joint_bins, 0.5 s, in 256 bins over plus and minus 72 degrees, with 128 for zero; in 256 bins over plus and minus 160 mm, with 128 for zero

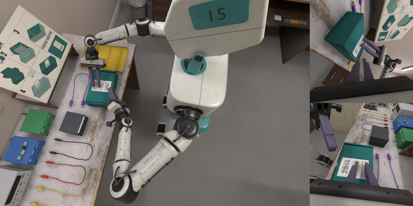R joints 74 13 -71 50 -75 73 -68, 585 25 893, -7 64 -76, 99 11 0, 26. L joints 88 57 -125 125 -48 -24 58, 470 54 928, 59 -75 -30, 50 5 87, 14. Torso joints 348. Base. Camera 155 373 1792, 5 -32 -94, -98 -20 2

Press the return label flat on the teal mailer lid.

124 145 126 164 125 122 148 51 138 164 131 142 118 155 133 160 127 128 128 128
